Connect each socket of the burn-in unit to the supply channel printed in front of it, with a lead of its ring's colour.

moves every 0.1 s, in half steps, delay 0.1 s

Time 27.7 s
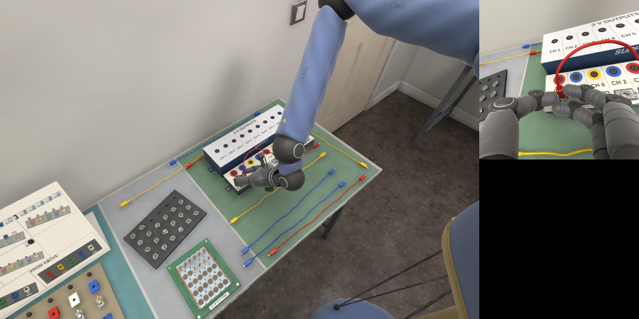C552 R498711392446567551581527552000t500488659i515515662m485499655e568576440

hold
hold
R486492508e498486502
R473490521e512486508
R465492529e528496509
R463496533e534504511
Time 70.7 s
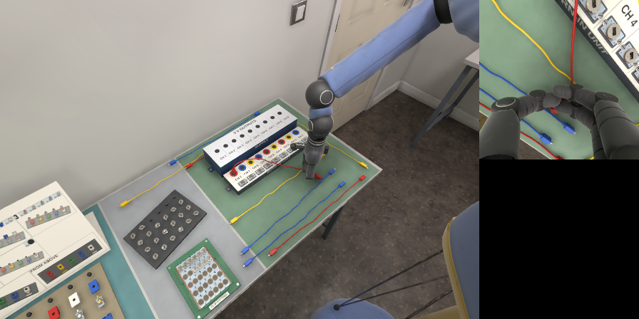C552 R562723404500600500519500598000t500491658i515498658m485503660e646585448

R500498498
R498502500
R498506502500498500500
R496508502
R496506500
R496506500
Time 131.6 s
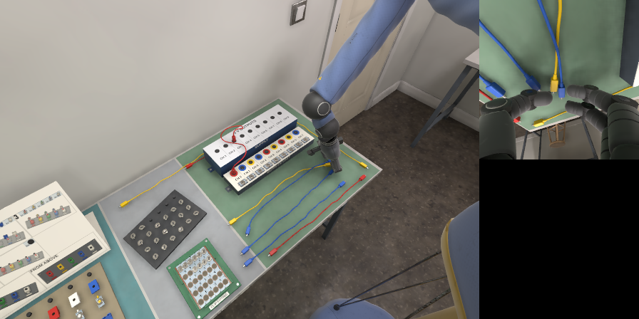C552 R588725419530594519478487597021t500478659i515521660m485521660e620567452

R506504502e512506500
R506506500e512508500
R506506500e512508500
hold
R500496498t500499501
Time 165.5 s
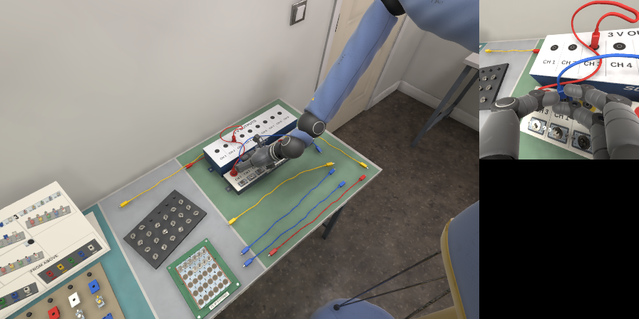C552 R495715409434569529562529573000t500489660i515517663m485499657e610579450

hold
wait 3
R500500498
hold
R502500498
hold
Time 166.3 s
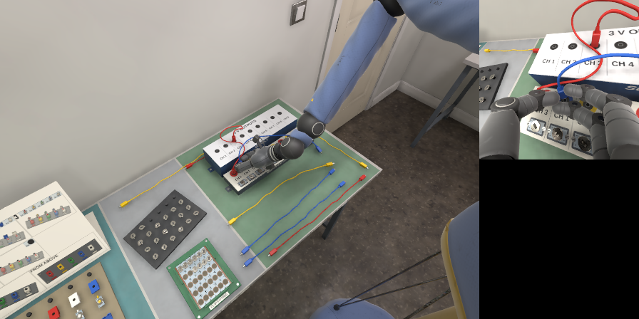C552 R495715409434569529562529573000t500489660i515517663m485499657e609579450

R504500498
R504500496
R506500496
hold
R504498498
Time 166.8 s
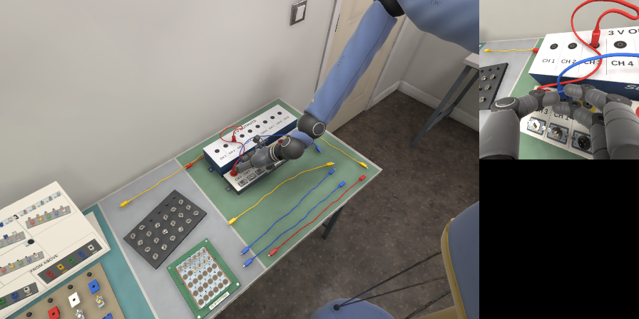C552 R495715409434569529562529573000t500490660i515517663m485499657e609580450

R504498496
R506498494502500496500
R506498494502500494500
R504498496502500494500
R506498496502500494500
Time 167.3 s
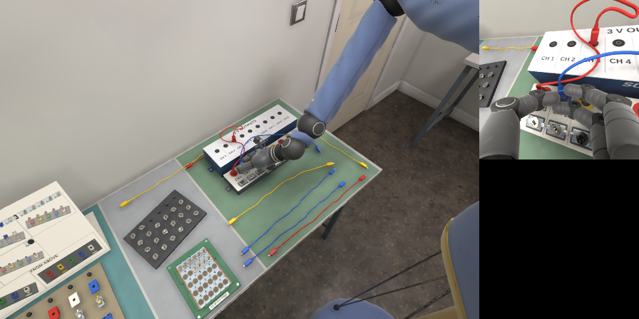C552 R496716408436570530563527573000t500490659i515517663m485499657e609579450

R506498496502500496500
R506498496502500496500
hold
hold
hold
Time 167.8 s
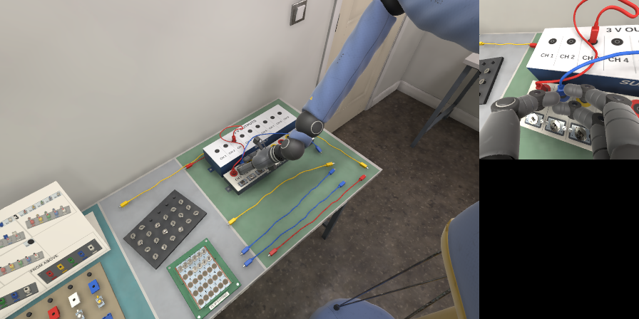C552 R497716408438572531564523574000t500490659i515517663m485499657e609579450

hold
hold
R500500498
R500504498
hold
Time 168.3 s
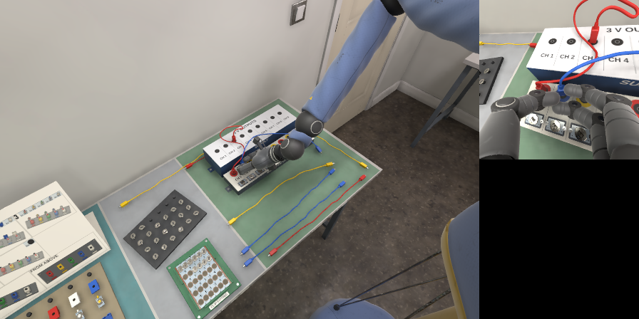C552 R497716408438572531564523573000t500490659i515517663m485499657e609579450

R502504498
hold
hold
R500502500
hold
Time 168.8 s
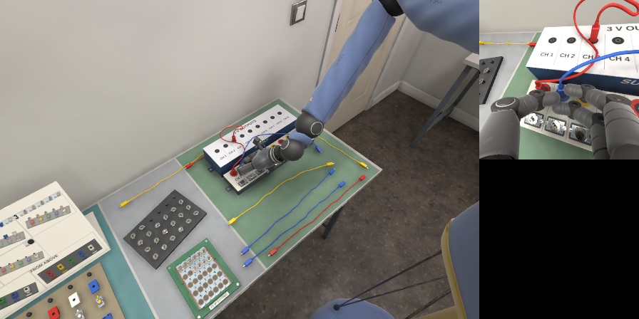C552 R497716408438572531564523573000t500490659i515517663m485499657e608579450

hold
R502504498
R502508498t500520485i500473484
R502510500
R500510500
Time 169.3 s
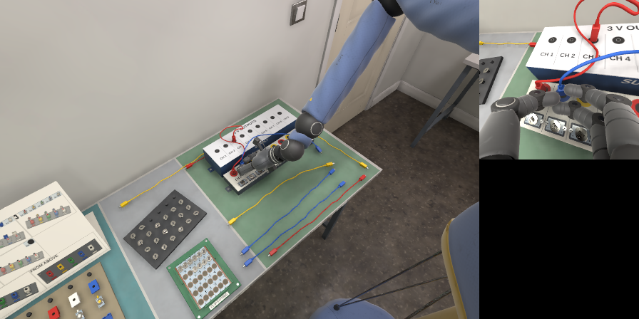C552 R497717408438572531564523573000t500490659i515517663m485499657e608580450

R500506498496500494500
R502502498494500486500
R502500498492500484500
R502500498492500484500
R504500498496500488500
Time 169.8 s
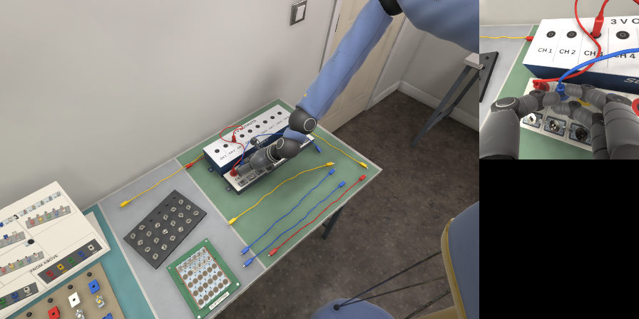C552 R497718408444578528565521573000t500490659i515517663m485499657e607578450

hold
hold
Rt500516489i500479489m500493495
R504498498t500506497i500492497m500498499
Rt500499500i500501500m500501500
R502496500498502498500t500498500i500502500m500502500
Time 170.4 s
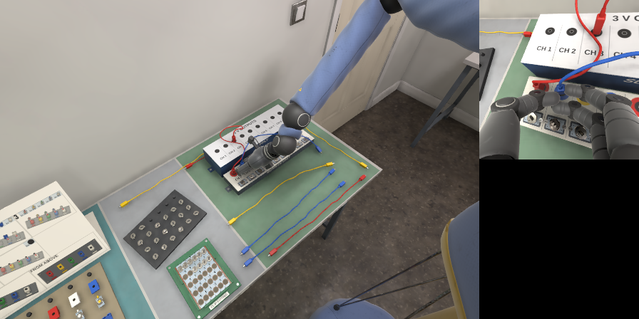C552 R497718408448581526566519572000t500490660i515517663m485499657e606577450

R498492500488512492500t500497499i500504500m500503499
R496486500478522487500t500496500i500505500m500504500
R496484502476528485500t500492500i500507498m500515502
R494482504473528483500t500493500i500502498m500515503
R494482504473528483500t500496499i500498498m500512502
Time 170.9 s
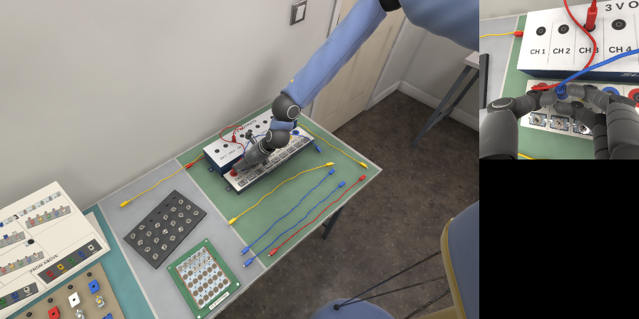C552 R497717408457588521577523559007t500484660i515522663m485505657e604575450

R494482504473528483500t500498499i500496499m500506502
R494484504473528483500i500496499m500503501
R492482504473528483500
R492482506473528483500e476488497
R492484506474528485500
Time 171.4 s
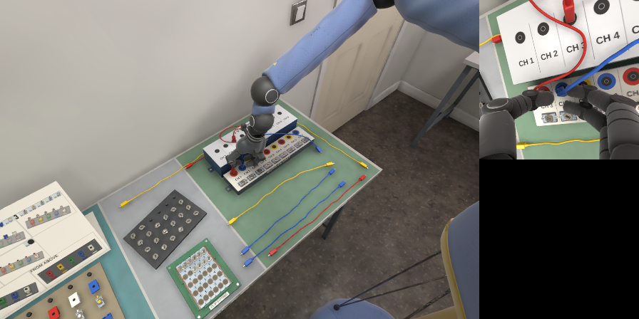C552 R496713409475597506592522532016t500480658i515519661m485518660e599573449

R494490502484518490500t500499500
hold
hold
hold
R496498498500498498500t500504501i500494500m500495500
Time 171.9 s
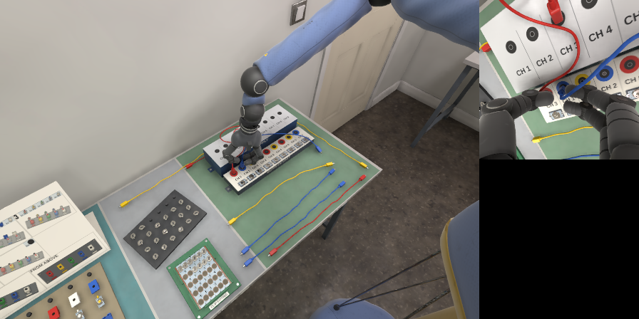C552 R495712410482598497597518517016t500480658i515519660m485518660e596571449

R492498498
Rt500504501m500495500
R500498498t500504500i500494499m500495500
Rt500503500i500494500m500495500
R502500498t500503500m500495500
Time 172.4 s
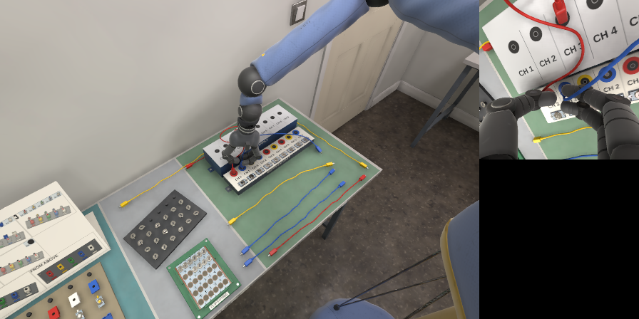C552 R493712410483599497597517518005t500485658i515512660m485513660e595571449

Rt500503500i500495500m500495500
Rt500504500i500495500m500495500
R502498498t500504500i500495500m500495500
Rt500504501m500496500
R502500498t500504500
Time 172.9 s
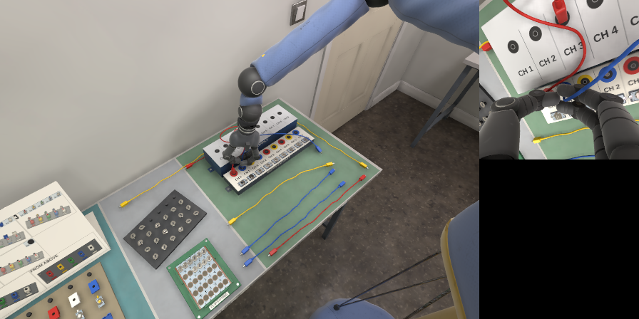C552 R493712410483599497597517518000t500490658i515505661m485505660e595572449

R502502498t500505500i500498499
R502504498t500504497i500495497m500496497
R502508498t500511492i500489493m500489493
R502512498t500518486i500484489m500483489
R502516498t500518486i500484489m500482489
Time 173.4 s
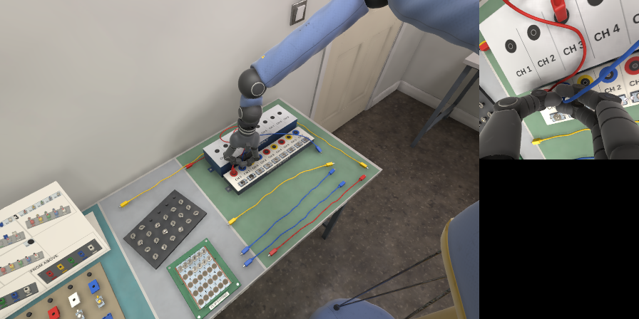C552 R494714410483599497597517518000t500494658i515502660m485504660e594572449

R504520498t500517488
R504526498t500516490
R504528498m500485491
R504526498
R506524498i500487492
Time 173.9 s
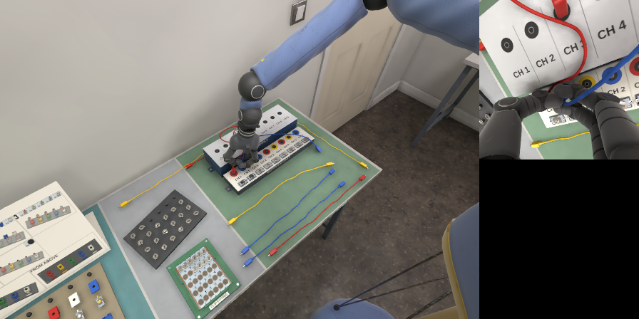C552 R493716410483598497597517518000t500495655i515500657m485501658e593573448

hold
hold
R508524498498500506500
R508524498498500512500
R508524500498500510500m500486492
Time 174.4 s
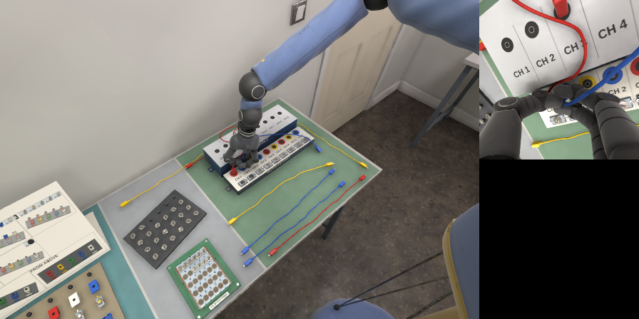C552 R493716409481598496597519517000t500495654i515500657m485501658e595574449

hold
hold
R504518498502500492500i500488493m500487492
R502510498502500486500t500508495i500496497m500495496
R500502496502500490500t500493502i500511502m500510501
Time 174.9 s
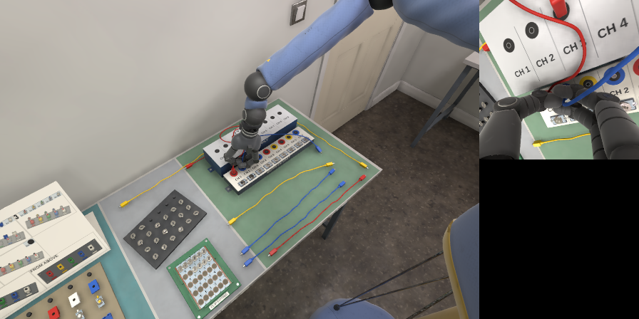C552 R493716410479598496596521517000t500495654i515500657m485501657e596574449

R500496496t500483504i500519503m500515502
R502494498t500480504i500518502m500516502
R506492496t500480505i500521503m500518504
R508490496t500486503i500516502m500517503
R510486498t500490502i500514502m500518504
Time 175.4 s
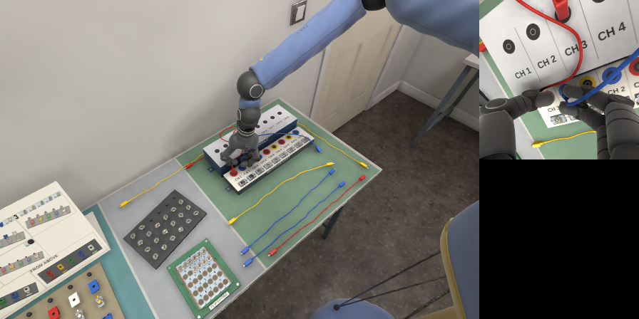C552 R493715410483599497597517517014t500478658i515518659m485511657e593573448

R512482498i500508501m500514502
R510480498502496502500t500497501i500497500m500502501
R508488498512488508500t500500501i500493500m500496500
R506496494520478513500t500504500
R508500492524474515500t500506499m500496499
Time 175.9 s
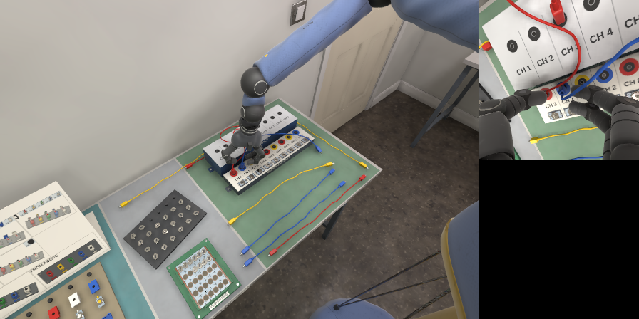C552 R495712410481598500596519522035t500469660i515526660m485527661e597572449

R510502492526472515500t500506499e516500504
R510502494527472517500
R508500494527474517500
R508500494527474517500
R508502494527472517500
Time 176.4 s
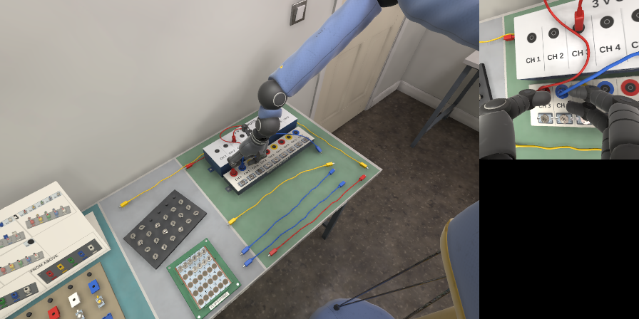C552 R496713409465592516583523551025t500475659i515523660m485523660e602572450

R508500494527472517500
R510496494525476517500
R518476491514484512500
R534456493504494502500
R560452506490502488500
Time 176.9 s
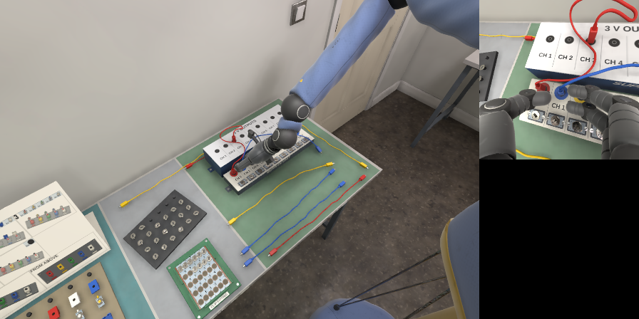C552 R499711408449582526567519572025t500476659i515523660m485523660e611574451

R587460521479506475500
R605472537471508465500
R615484547469510459500
R616492553469510455500
R614496553471510453500
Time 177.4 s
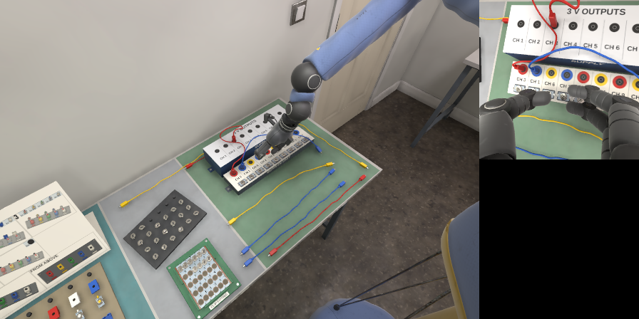C552 R523703415470595511574516566025t500476659i515523660m485523660e631565452

R616500555473512453500
R616504555473512453500
R616508555473510451500
R614514553475510451500e460508505
R603526545477510451500e434514504
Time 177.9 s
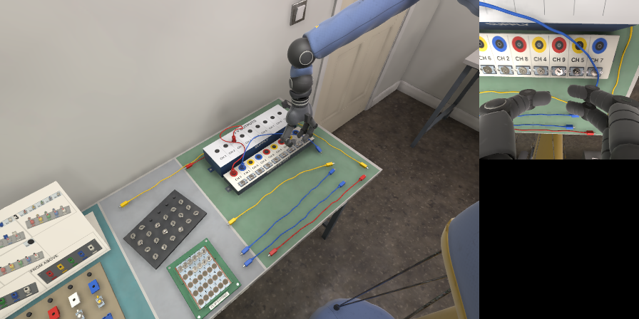C552 R555704430511598486582499557025t500476659i515523660m485523660e638563452

R589536537481510455500e420520502
R565550520489506470500
R540558507496502486500
R524550497
R512536494
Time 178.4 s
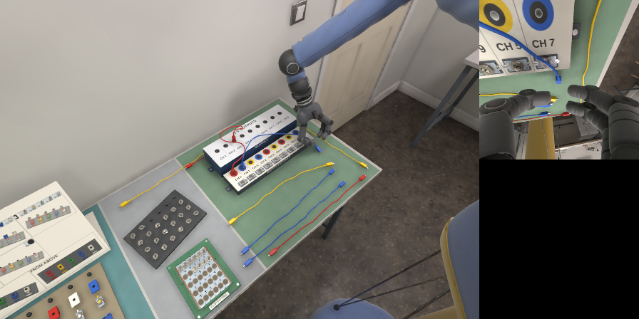C552 R577717438538587470583482553025t500476659i515523660m485523660e624567452

R504518494
R502504498
hold
hold
hold
R502496498506504506500i500499500
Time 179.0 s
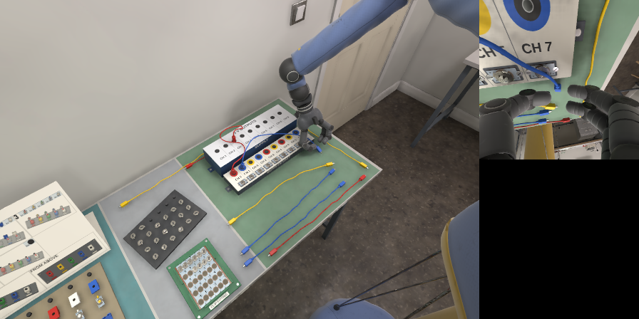C552 R578722437539587470583481553025t500476659i515523660m485523660e622569452

R502498498514510514500t500504497i500496498m500496498
R506500498519514519500t500500499i500499499m500499500
R506500496521514521500t500505498i500495498m500495499
R504502496519514521500t500500501i500501501m500500501
R500502494515514520500t500502500i500498500m500498500
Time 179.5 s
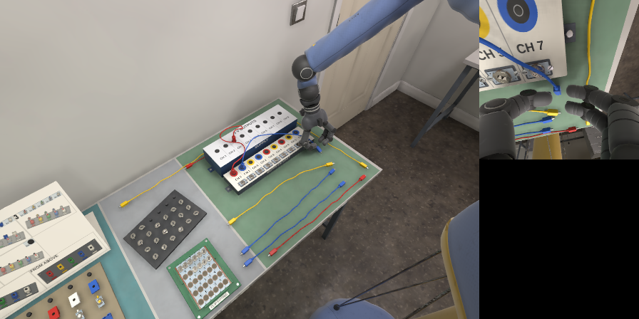C552 R578723437525594479589486543020t500478657i515520659m485521659e635565452

R500504494510510516500t500498501i500502501m500502501
R502504494508506512500t500499501
R504502496504504506500
hold
hold
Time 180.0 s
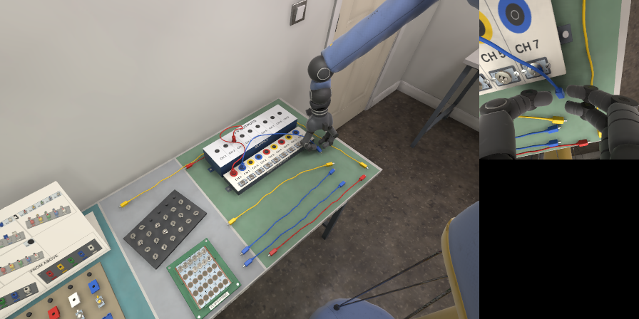C552 R578725437512598486594493534020t500478658i515521660m485521660e645563451

hold
R504500496
R504504494
R504506494502500500500
R504504494
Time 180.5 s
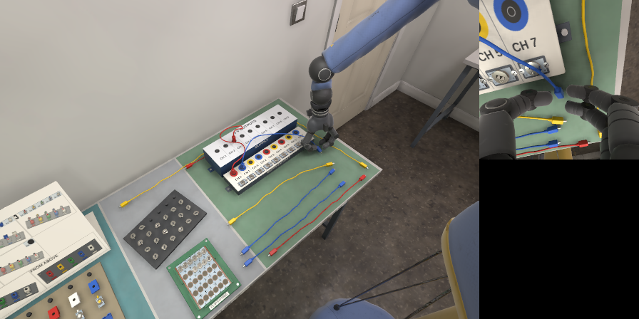C552 R579726436512598486594493534021t500478658i515521660m485521660e645563451

R504504494
R504504494
R504502496
hold
hold
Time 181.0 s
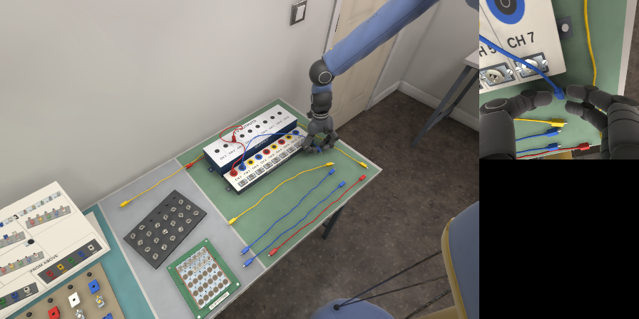C552 R579728435512598487594493534021t500478658i515521660m485521660e644563451

hold
Rt500502500m500499500
R500496496t500505498i500497499m500497499
Rt500502500i500499500m500499500
Rt500505498i500496499m500496499
Rt500499500i500499500m500499500
Rt500503499i500497499m500496499
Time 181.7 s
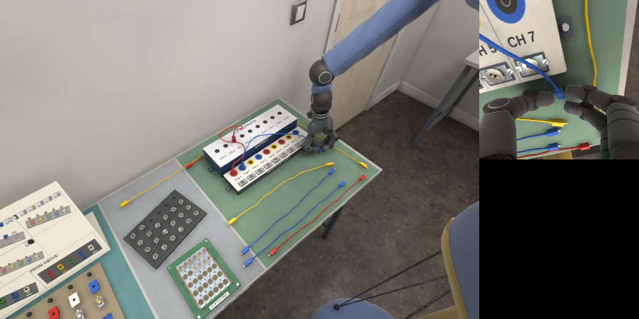C552 R579727435512598487594493534014t500482657i515518659m485518659e644563451

Rt500497502i500500501m500501501
Rm500501501
Ri500501501
Rt500499500
Rt500506500i500495500m500495500
Rt500506500
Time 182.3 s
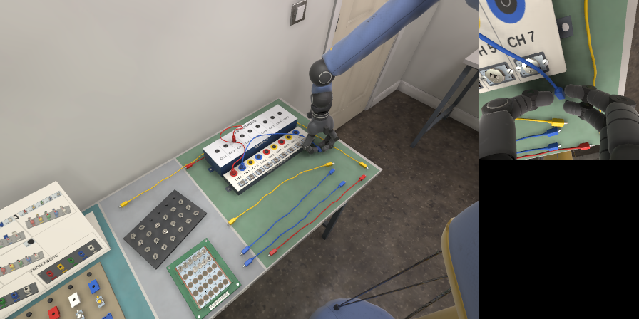C552 R579727435512598487594493534016t500480659i515518660m485518660e644563451

Rm500495500
Rt500501500i500495500m500495500
Rt500498500i500500499m500495500
Rm500495500
Rt500501499i500499499m500500499
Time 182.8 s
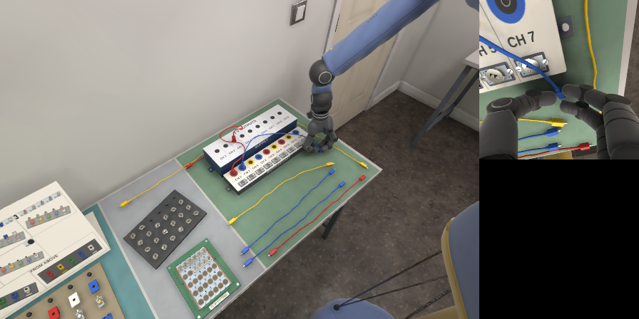C552 R579727435512598487594493534006t500484659i515514661m485511660e644563451

Rt500509495i500492497m500496497
Rt500516490i500486493m500490493
Rt500520487i500482490m500486491
Ri500481489
Rt500519487i500478488m500493497
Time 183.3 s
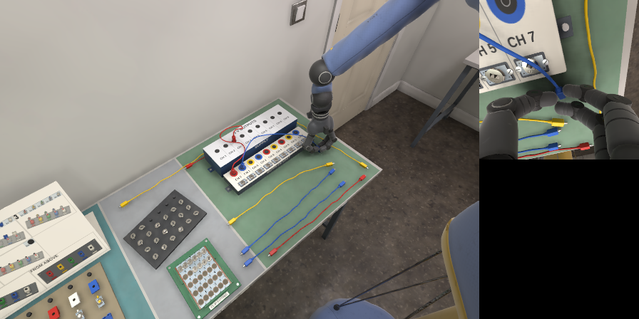C552 R579727435512598487594493534000t500487658i515515661m485501654e644563451

Rt500519487i500477487
Rm500493497
Rt500520486i500476486
R502482498
R502456498
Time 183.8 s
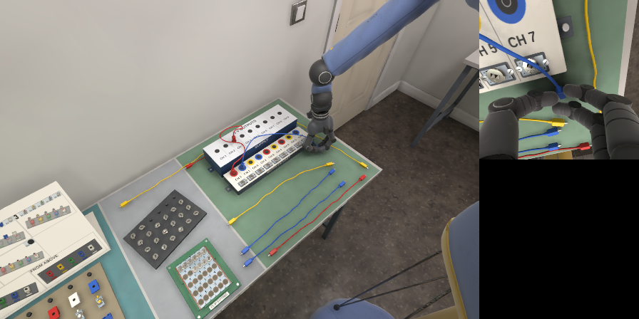C552 R579727435512598487594493534000t500488659i515516661m485499655e644563451

R500424496
R498396494
R488382494502500504500t500520486i500474485m500493495e562482484
R474374491506500508500e564486484
R452380485514498516500e554492484
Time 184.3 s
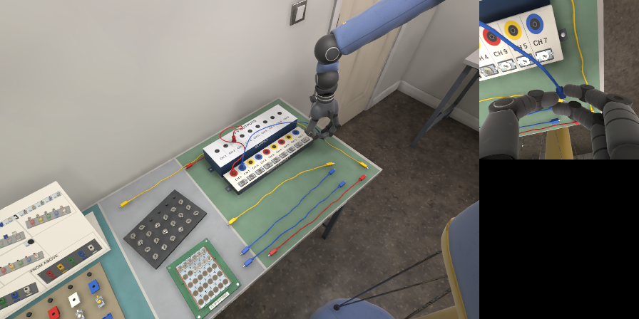C552 R577702435509599489594495534000t500488659i515516662m485499655e658558448

R427398478521498521500
R403420473525498525500
R387442469525496527500
R377460468525496527500
R373474468525498527500
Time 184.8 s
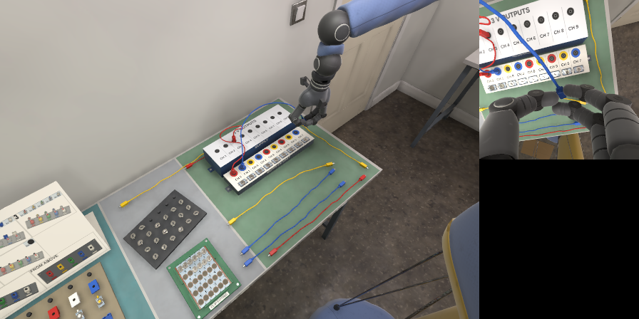C552 R552680429487599509593508537000t500488659i515516662m485499655e662557447

R373482468525498527500
R373488466525498525500
R375494466525498525500
R373500468525498525500e388518511
R375506468525498527500e388520503
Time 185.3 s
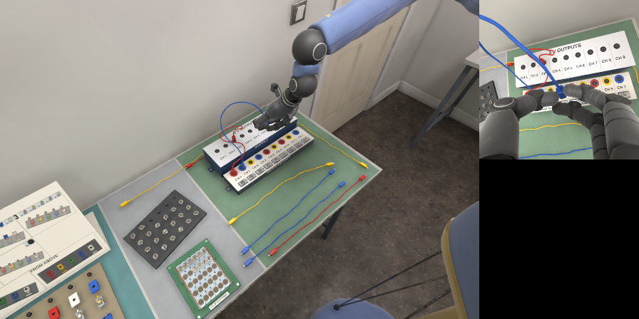C552 R517677422465589530589520542000t500488659i515516662m485499655e636561452

R373514468525498527500e384526497
R383530471525498525500
R395546477523498523500
R422560484517498518500
R454568493
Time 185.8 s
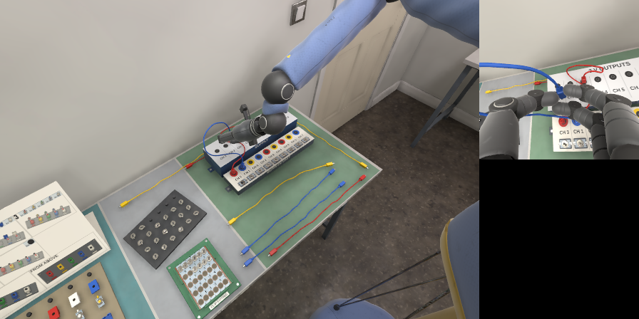C552 R484685416448571547583529548000t500488659i515516662m485499655e603570451

R478564501t500520486i500473483m500492495e474522493
R492550502
R498530502
R502512498
R504502498
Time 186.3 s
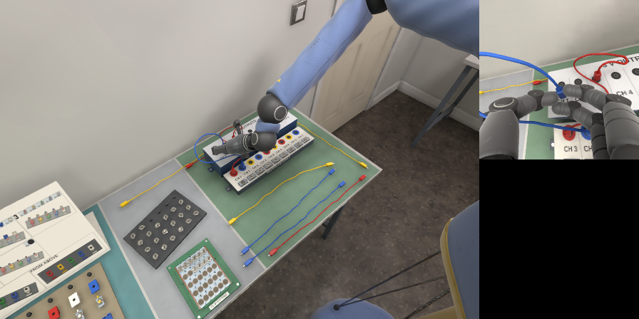C552 R478698416446569548582530549000t500488659i515515662m485499656e594576448

hold
hold
hold
hold
hold
R488498506
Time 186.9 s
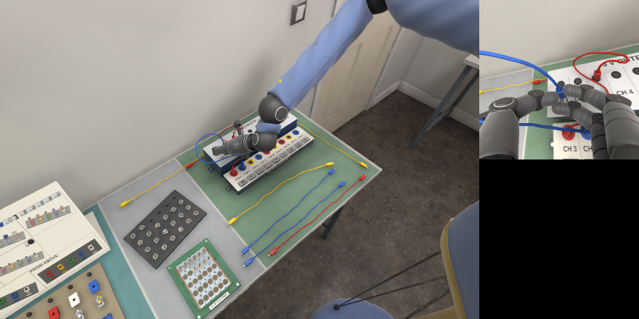C552 R479699416446569548582530549000t500488659i515515662m485499656e595576448

R476500517
R471504523
R471508525
R477512521t500520487
R482514517
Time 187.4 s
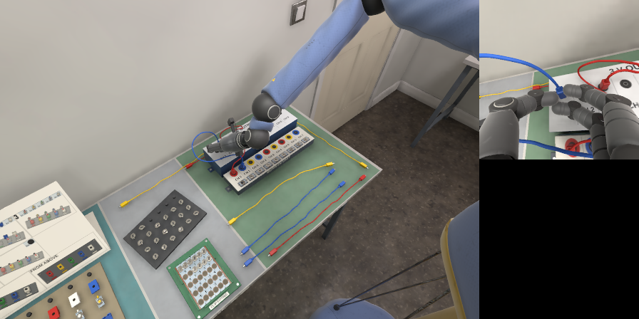C552 R472701421446569547582530549000t500488659i515515662m485499656e592577448

R490514508
R496512502
R500506498
hold
hold
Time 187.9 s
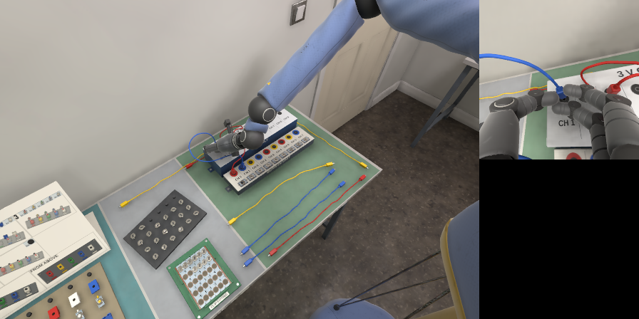C552 R470705424446569548582530549000t500488660i515516662m485499656e590578447

Ri500472482
hold
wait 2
R502498498
R502500498
hold
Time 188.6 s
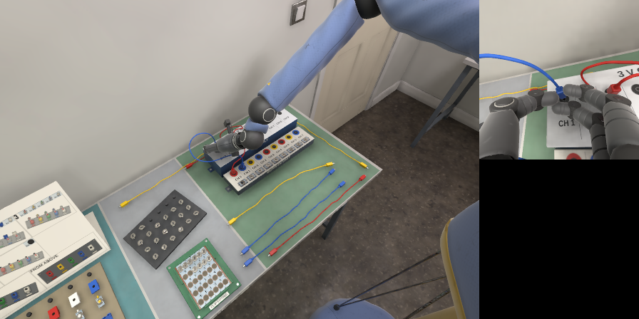C552 R470705424446569548582530549000t500488660i515515662m485499656e590578447

R502500498
R502500496
hold
R504498496
R504498496
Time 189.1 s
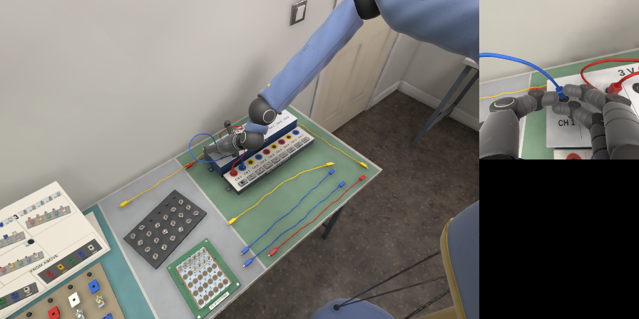C552 R470706424446569548582530549000t500488660i515515662m485499656e589579447

R504498496
R504500496
R504500494502500496500
R502500494502500492500
R502498494500500490500
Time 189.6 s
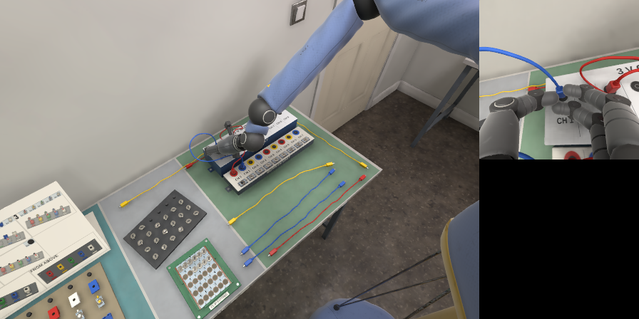C552 R470706423447570548582528550000t500488660i515515662m485499656e589579446

hold
hold
hold
hold
Rt500520487i500472481m500492494
